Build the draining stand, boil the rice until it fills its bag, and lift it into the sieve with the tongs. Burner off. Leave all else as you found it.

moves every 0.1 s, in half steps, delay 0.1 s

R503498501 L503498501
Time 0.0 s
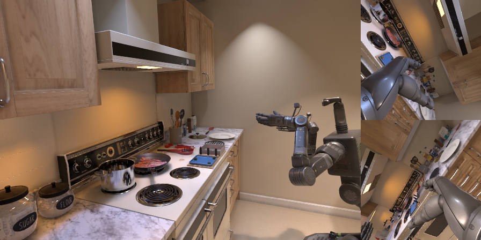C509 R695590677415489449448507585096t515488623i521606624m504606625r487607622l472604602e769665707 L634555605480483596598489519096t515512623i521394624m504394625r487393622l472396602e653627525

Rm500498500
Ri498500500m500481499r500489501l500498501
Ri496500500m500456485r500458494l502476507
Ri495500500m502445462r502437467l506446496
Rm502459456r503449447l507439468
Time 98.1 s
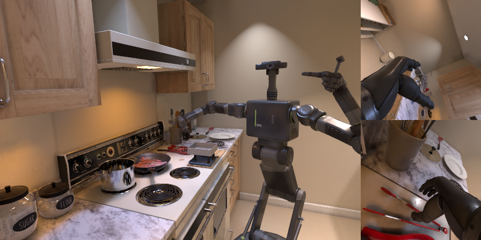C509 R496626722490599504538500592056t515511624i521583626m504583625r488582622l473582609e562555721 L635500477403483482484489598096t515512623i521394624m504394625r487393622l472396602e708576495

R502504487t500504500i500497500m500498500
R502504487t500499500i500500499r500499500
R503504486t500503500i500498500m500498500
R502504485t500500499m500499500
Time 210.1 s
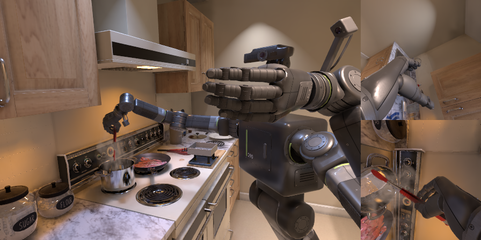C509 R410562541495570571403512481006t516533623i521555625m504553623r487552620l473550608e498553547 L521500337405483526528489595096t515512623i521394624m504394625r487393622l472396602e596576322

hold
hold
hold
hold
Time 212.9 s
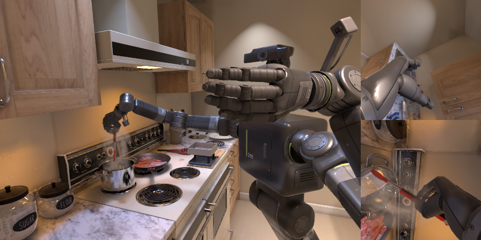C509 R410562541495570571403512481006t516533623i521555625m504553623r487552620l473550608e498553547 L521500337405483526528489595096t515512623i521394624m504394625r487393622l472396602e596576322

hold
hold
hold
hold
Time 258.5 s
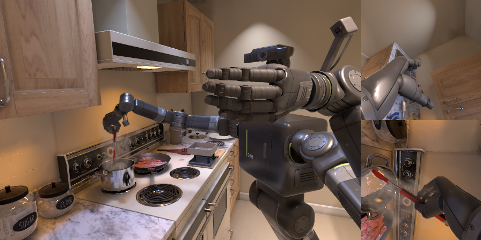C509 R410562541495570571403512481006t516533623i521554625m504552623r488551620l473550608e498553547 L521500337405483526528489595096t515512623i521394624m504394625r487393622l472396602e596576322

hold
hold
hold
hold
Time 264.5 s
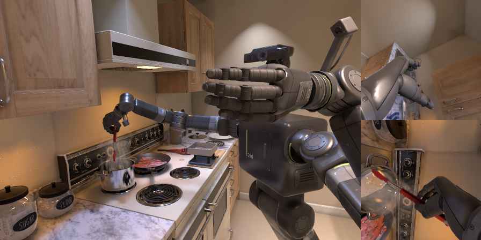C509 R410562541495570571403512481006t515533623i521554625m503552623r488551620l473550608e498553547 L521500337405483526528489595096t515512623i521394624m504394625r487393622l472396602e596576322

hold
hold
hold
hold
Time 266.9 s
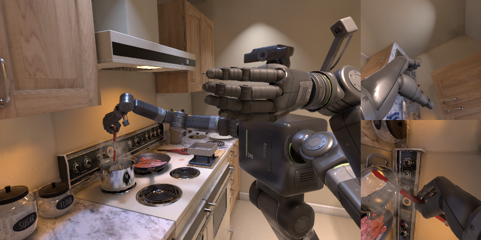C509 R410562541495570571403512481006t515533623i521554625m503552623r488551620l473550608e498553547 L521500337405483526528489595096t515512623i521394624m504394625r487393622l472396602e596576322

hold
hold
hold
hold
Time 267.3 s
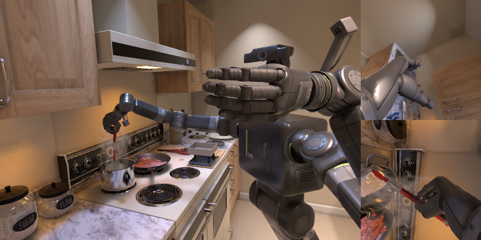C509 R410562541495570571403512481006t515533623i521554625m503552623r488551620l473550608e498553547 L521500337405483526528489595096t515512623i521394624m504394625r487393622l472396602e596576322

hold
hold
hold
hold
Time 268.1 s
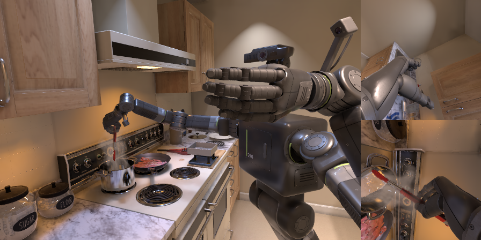C509 R410562541495570571403512481006t515533623i521554625m503552623r488551620l473550608e498553547 L521500337405483526528489595096t515512623i521394624m504394625r487393622l472396602e596576322

hold
hold
hold
hold
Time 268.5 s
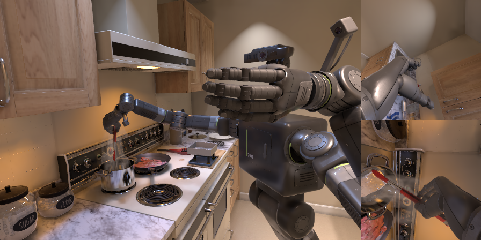C509 R410562541495570571403512481006t515533623i521554625m503552623r488551620l473550608e498553547 L521500337405483526528489595096t515512623i521394624m504394625r487393622l472396602e596576322

hold
hold
hold
hold
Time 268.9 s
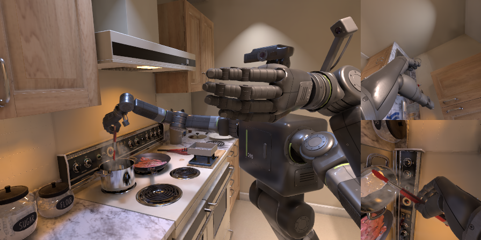C509 R410562541495570571403512481006t515533623i521554625m503552623r488551620l473550608e498553547 L521500337405483526528489595096t515512623i521394624m504394625r487393622l472396602e596576322

hold
hold
hold
hold
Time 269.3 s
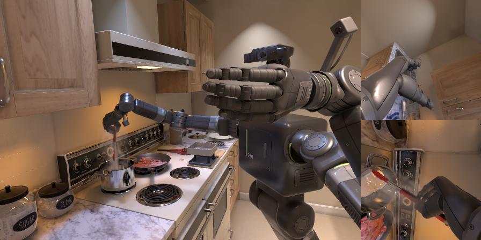C509 R410562541495570571403512481006t515533623i521554625m503552623r488551620l473550608e498553547 L521500337405483526528489595096t515512623i521394624m504394625r487393622l472396602e596576322

hold
hold
hold
hold
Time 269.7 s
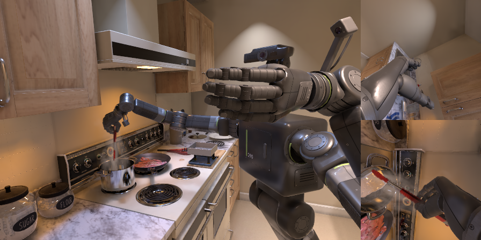C509 R410562541495570571403512481006t515533623i521554625m503552623r488551620l473550608e498553547 L521500337405483526528489595096t515512623i521394624m504394625r487393622l472396602e596576322

hold
hold
hold
hold
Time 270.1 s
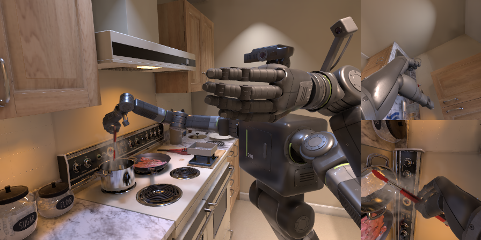C509 R410562541495570571403512481006t515533623i521554625m503552623r488551620l473550608e498553547 L521500337405483526528489595096t515512623i521394624m504394625r487393622l472396602e596576322

hold
hold
hold
hold
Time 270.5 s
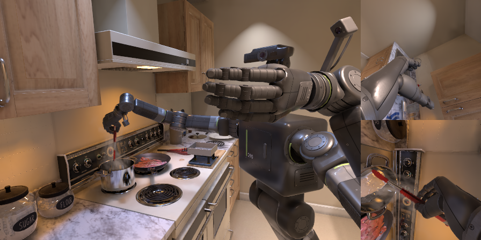C509 R410562541495570571403512481006t515533623i521554625m503552623r488551620l473550608e498553547 L521500337405483526528489595096t515512623i521394624m504394625r487393622l472396602e596576322

hold
hold
hold
hold
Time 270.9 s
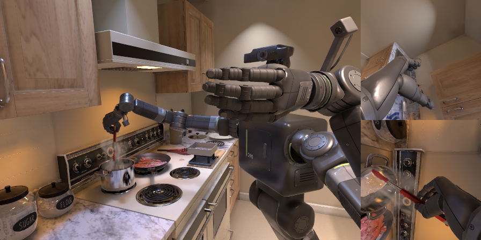C509 R410562541495570571403512481006t515533623i521554625m503552623r488551620l473550608e498553547 L521500337405483526528489595096t515512623i521394624m504394625r487393622l472396602e596576322

hold
hold
hold
hold
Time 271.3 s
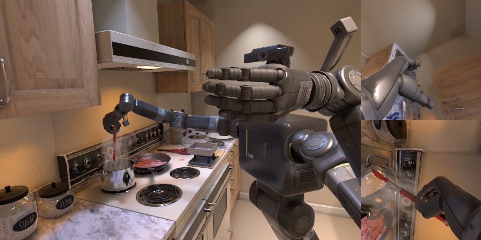C509 R410562541495570571403512481006t515533623i521554625m503552623r488551620l473550608e498553547 L521500337405483526528489595096t515512623i521394624m504394625r487393622l472396602e596576322

hold
hold
hold
hold
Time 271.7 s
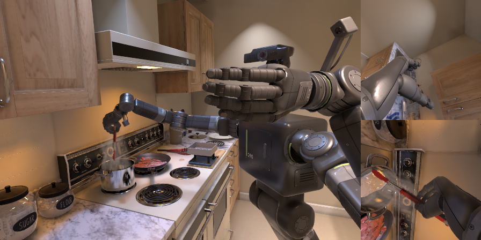C509 R410562541495570571403512481006t515533623i521554625m503552623r488551620l473550608e498553547 L521500337405483526528489595096t515512623i521394624m504394625r487393622l472396602e596576322

hold
hold
hold
hold
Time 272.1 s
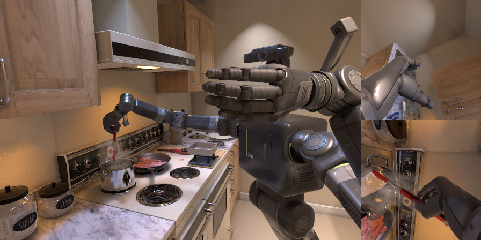C509 R410562541495570571403512481006t515533623i521554625m503552623r488551620l473550608e498553547 L521500337405483526528489595096t515512623i521394624m504394625r487393622l472396602e596576322

hold
hold
hold
hold
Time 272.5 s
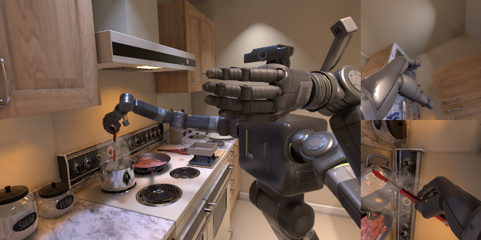C509 R410562541495570571403512481006t515533623i521554625m503552623r488551620l473550608e498553547 L521500337405483526528489595096t515512623i521394624m504394625r487393622l472396602e596576322

hold
hold
hold
hold
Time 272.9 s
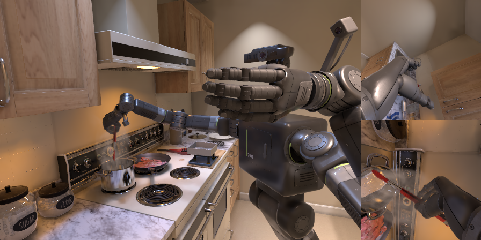C509 R410562541495570571403512481006t515533623i521554625m503552623r488551620l473550608e498553547 L521500337405483526528489595096t515512623i521394624m504394625r487393622l472396602e596576322

Rt500543475i498474485m502485491r500495497
hold
hold
hold
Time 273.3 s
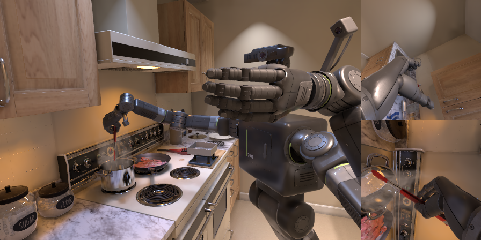C509 R410562541495570571403512481006t515533623i521554625m503552623r488551620l473550608e498553547 L521500337405483526528489595096t515512623i521394624m504394625r487393622l472396602e596576322

hold
hold
Ri497475486r501496498
hold
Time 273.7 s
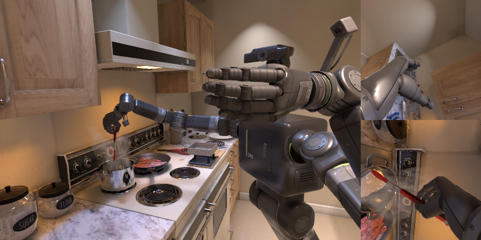C509 R410562541495570571403512481006t515533623i521554625m503552623r487551620l473550608e498553547 L521500337405483526528489595096t515512623i521394624m504394625r487393622l472396602e596576322

hold
hold
Ri497476487
hold
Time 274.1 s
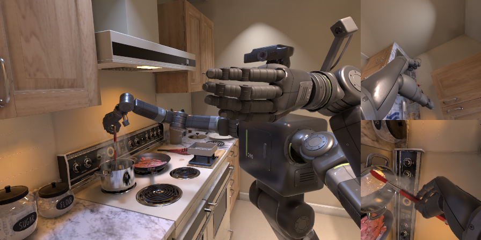C509 R410562541495570571403512481006t515533623i522554625m503553623r488551620l472550608e498553547 L521500337405483526528489595096t515512623i521394624m504394625r487393622l472396602e596576322

hold
Ri498474486
hold
hold
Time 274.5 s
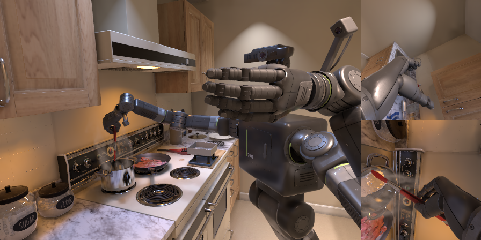C509 R410562541495570571403512481006t515533623i521554625m503553623r488551620l472550608e498553547 L521500337405483526528489595096t515512623i521394624m504394625r487393622l472396602e596576322

hold
hold
hold
hold
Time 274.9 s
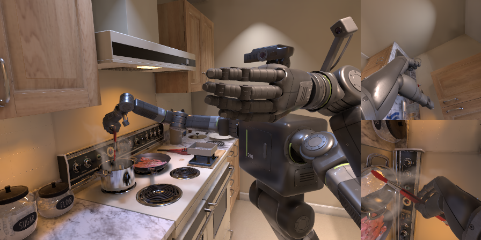C509 R410562541495570571403512481006t515533623i521554625m503553623r488551620l472550608e498553547 L521500337405483526528489595096t515512623i521394624m504394625r487393622l472396602e596576322

hold
hold
hold
hold
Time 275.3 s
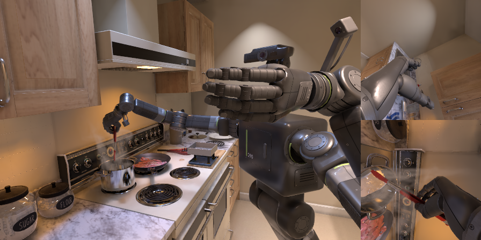C509 R410562541495570571403512481006t515533623i521554625m503553623r488551620l472550608e498553547 L521500337405483526528489595096t515512623i521394624m504394625r487393622l472396602e596576322

hold
hold
hold
hold
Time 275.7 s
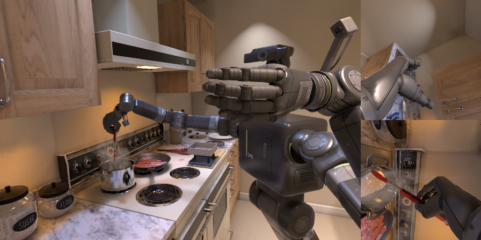C509 R410562541495570571403512481006t515533623i521554625m503553623r488551620l472550608e498553547 L521500337405483526528489595096t515512623i521394624m504394625r487393622l472396602e596576322

hold
hold
hold
hold
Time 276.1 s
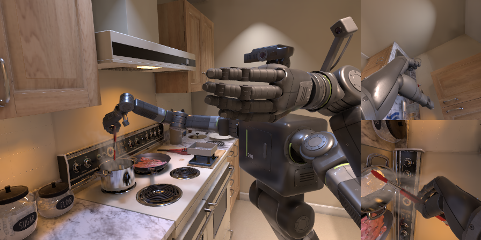C509 R410562541495570571403512481006t515533623i521554625m503553623r488551620l472550608e498553547 L521500337405483526528489595096t515512623i521394624m504394625r487393622l472396602e596576322

hold
hold
hold
hold
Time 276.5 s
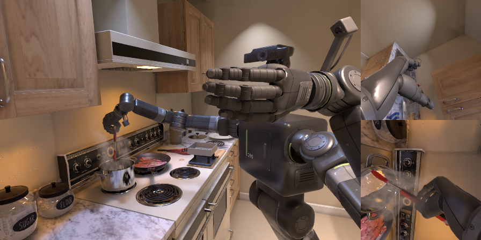C509 R410562541495570571403512481006t515533623i521554625m503553623r488551620l472550608e498553547 L521500337405483526528489595096t515512623i521394624m504394625r487393622l472396602e596576322

hold
hold
hold
hold
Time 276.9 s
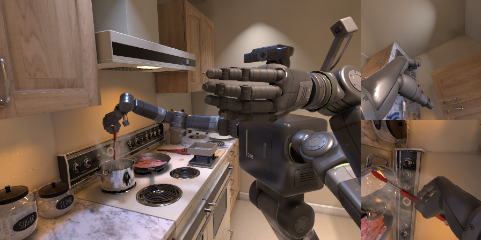C509 R410562541495570571403512481006t515533623i521554625m503553623r488551620l472550608e498553547 L521500337405483526528489595096t515512623i521394624m504394625r487393622l472396602e596576322

hold
hold
hold
hold
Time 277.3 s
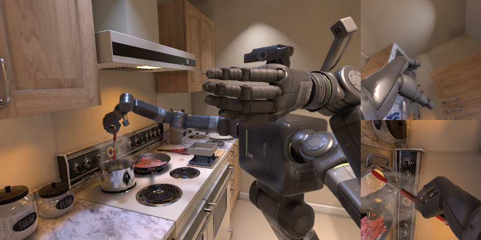C509 R410562541495570571403512481006t515533623i521554625m503553623r488551620l472550608e498553547 L521500337405483526528489595096t515512623i521394624m504394625r487393622l472396602e596576322

hold
hold
hold
hold
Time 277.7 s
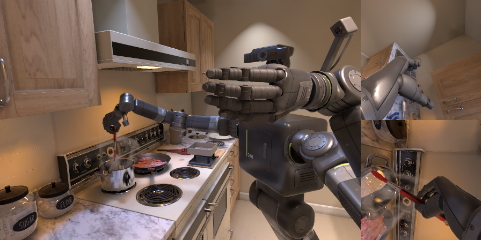C509 R410562541495570571403512481006t515533623i521554625m503553623r488551620l472550608e498553547 L521500337405483526528489595096t515512623i521394624m504394625r487393622l472396602e596576322

hold
hold
hold
hold
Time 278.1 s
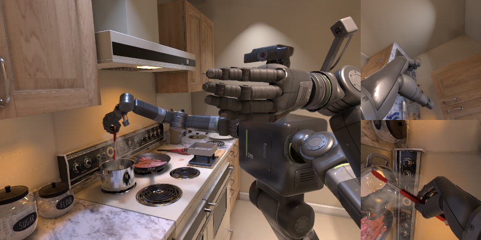C509 R410562541495570571403512481006t515533623i521554625m503553623r488551620l472550608e498553547 L521500337405483526528489595096t515512623i521394624m504394625r487393622l472396602e596576322

Rt500543476r500497498l501499500
hold
hold
hold
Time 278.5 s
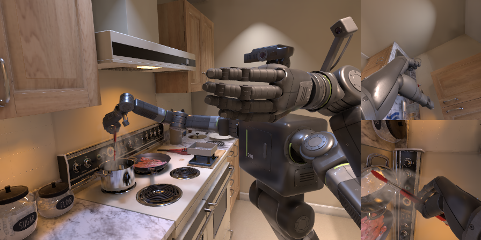C509 R410562541495570571403512481006t515533623i521554625m503553623r487552620l473550608e498553547 L521500337405483526528489595096t515512623i521394624m504394625r487393622l472396602e596576322

hold
hold
hold
hold
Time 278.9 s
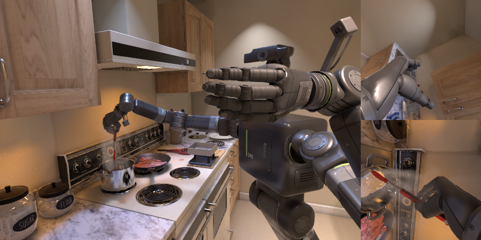C509 R410562541495570571403512481006t515533623i521554625m503553623r487552620l473550608e498553547 L521500337405483526528489595096t515512623i521394624m504394625r487393622l472396602e596576322

Rr501498499l500499500
hold
hold
hold
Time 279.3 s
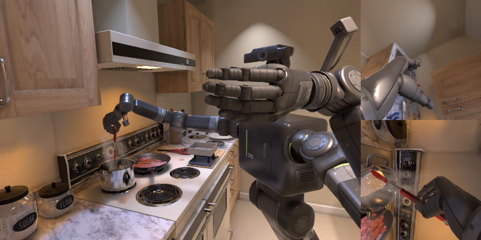C509 R410562541495570571403512481006t515533623i521554625m503553623r488552620l472550609e498553547 L521500337405483526528489595096t515512623i521394624m504394625r487393622l472396602e596576322

Ri498475486l500500499
hold
hold
Rl500498500
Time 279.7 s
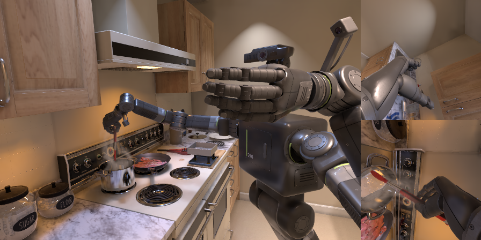C509 R410562541495570571403512481006t515533623i521554625m503553623r488552620l472550608e498553547 L521500337405483526528489595096t515512623i521394624m504394625r487393622l472396602e596576322

hold
hold
Rl501500500
hold
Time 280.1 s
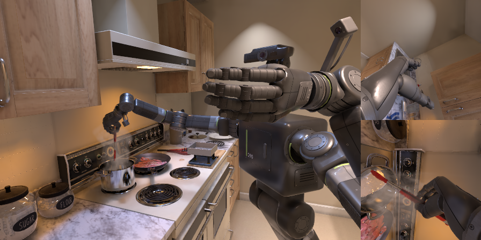C509 R410562541495570571403512481006t515533623i521554625m503553623r488552620l472549609e498553547 L521500337405483526528489595096t515512623i521394624m504394625r487393622l472396602e596576322

hold
hold
hold
hold
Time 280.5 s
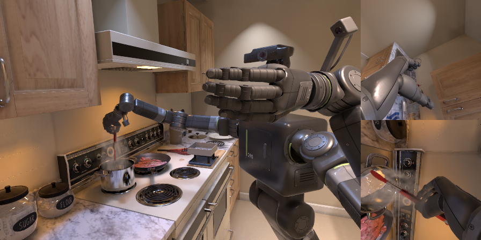C509 R410562541495570571403512481006t515533623i521554625m503553623r488552620l473550609e498553547 L521500337405483526528489595096t515512623i521394624m504394625r487393622l472396602e596576322

hold
hold
hold
Ri497476487r500498499l500498499
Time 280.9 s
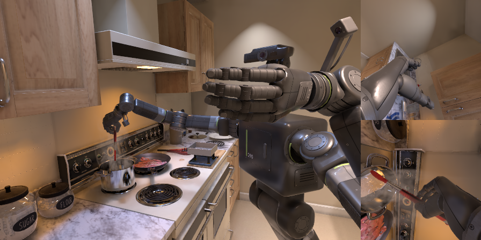C509 R410562541495570571403512481006t515533623i521554625m503553623r488552620l473550609e498553547 L521500337405483526528489595096t515512623i521394624m504394625r487393622l472396602e596576322

hold
hold
hold
Rt501543475i497477488l501499499
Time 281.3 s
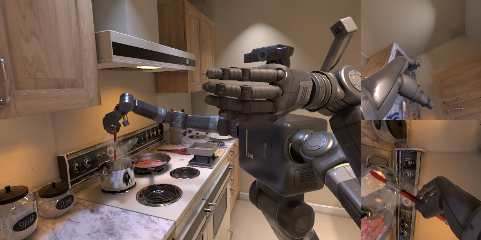C509 R410562541495570571403512481006t515533623i522554625m503553623r487552620l472550608e498553547 L521500337405483526528489595096t515512623i521394624m504394625r487393622l472396602e596576322

hold
hold
Rt501543476i498475486l501498499
hold
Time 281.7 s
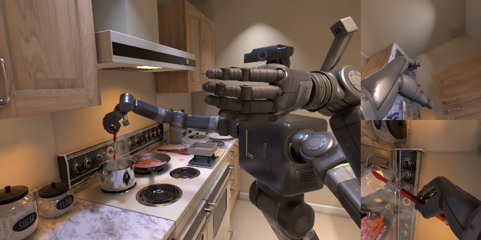C509 R410562541495570571403512481006t515533623i521554625m503553623r487552620l473550608e498553547 L521500337405483526528489595096t515512623i521394624m504394625r487393622l472396602e596576322

hold
hold
hold
hold
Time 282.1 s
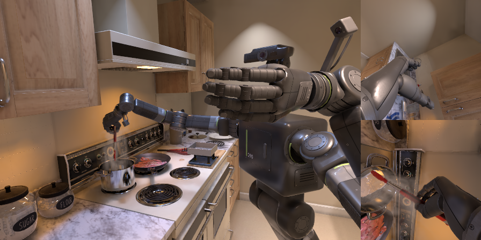C509 R410562541495570571403512481006t515533623i521554625m503553623r487552620l473549608e498553547 L521500337405483526528489595096t515512623i521394624m504394625r487393622l472396602e596576322

hold
hold
hold
hold
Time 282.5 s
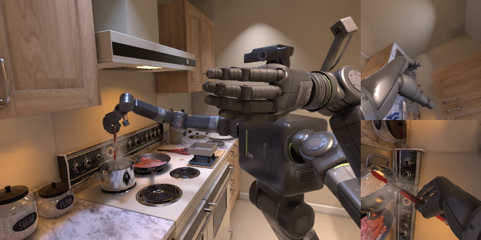C509 R410562541495570571403512481006t515533623i521554625m503553623r487552620l473549608e498553547 L521500337405483526528489595096t515512623i521394624m504394625r487393622l472396602e596576322

hold
hold
hold
hold
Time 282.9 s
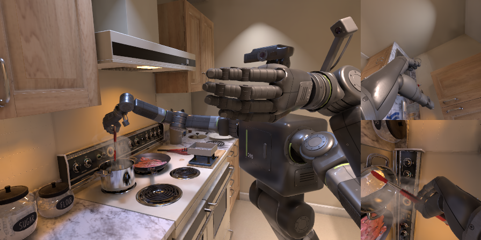C509 R410562541495570571403512481006t515533623i521554625m503553623r487552620l473549608e498553547 L521500337405483526528489595096t515512623i521394624m504394625r487393622l472396602e596576322

hold
hold
hold
Ri498476487r500499500
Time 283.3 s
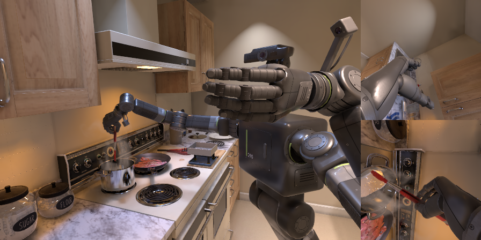C509 R410562541495570571403512481006t515533623i521554625m503553623r487552620l473549608e498553547 L521500337405483526528489595096t515512623i521394624m504394625r487393622l472396602e596576322

hold
hold
hold
hold
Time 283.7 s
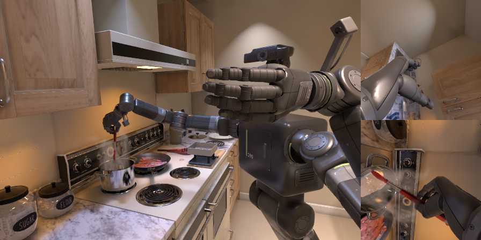C509 R410562541495570571403512481006t515533623i521554625m503553623r487552620l473549608e498553547 L521500337405483526528489595096t515512623i521394624m504394625r487393622l472396602e596576322

hold
hold
hold
hold
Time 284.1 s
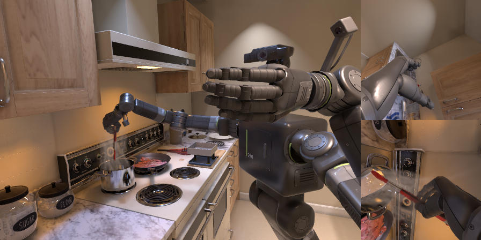C509 R410562541495570571403512481006t515533623i521554625m503553623r487552620l473549608e498553547 L521500337405483526528489595096t515512623i521394624m504394625r487393622l472396602e596576322

hold
hold
hold
hold
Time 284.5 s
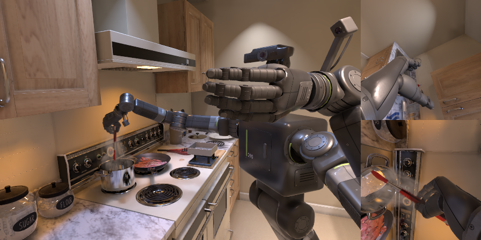C509 R410562541495570571403512481006t515533623i521554625m503553623r487552620l473549608e498553547 L521500337405483526528489595096t515512623i521394624m504394625r487393622l472396602e596576322

hold
hold
Ri498475487l500498500
hold
